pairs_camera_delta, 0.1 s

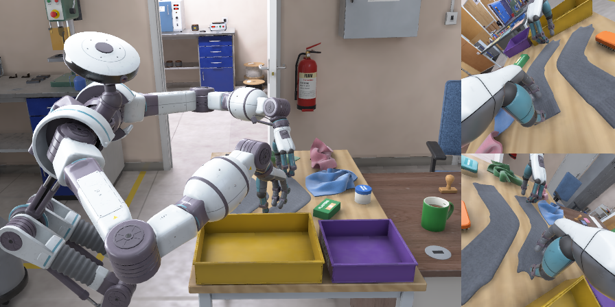R 133 168 1473, 3 93 37, 66 -30 69, 36, tips 22 29 153, 30 85 155, 6 86 154. L 204 68 1764, 3 93 37, -29 -34 89, 35, tips 22 -30 153, 30 -86 155, 6 -86 154. Base. Camera 757, -3 -93 -37

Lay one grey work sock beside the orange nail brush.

R: position x=+0 y=+14 z=+5 grip=-1 thumb thumb_x=+0 thumb_y=+1 thumb_z=+0 index index_x=+0 index_y=+1 index_z=+0 middle middle_x=-1 middle_y=+0 middle_z=+0 | L: position x=+1 y=+6 z=+1 grip=+1 thumb thumb_x=+0 thumb_y=+1 thumb_z=+0 index index_x=+0 index_y=+0 index_z=+0 middle middle_x=+0 middle_y=+0 middle_z=+0 | base forward=+0 left=+0 turn_left=+0.0
